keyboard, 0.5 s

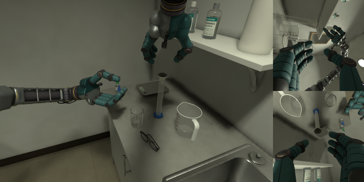R 136 234 714, 7 86 50, -97 -7 25, 83, tips 0 -57 232, 37 54 234, 0 54 235, -37 54 234. L -89 393 702, 91 -33 -26, -28 -94 21, 44, tips 0 37 232, 37 -35 235, 0 -35 235, -37 -35 235. Camera 627, 1 51 86, 100 -2 0

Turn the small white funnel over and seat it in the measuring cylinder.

esc
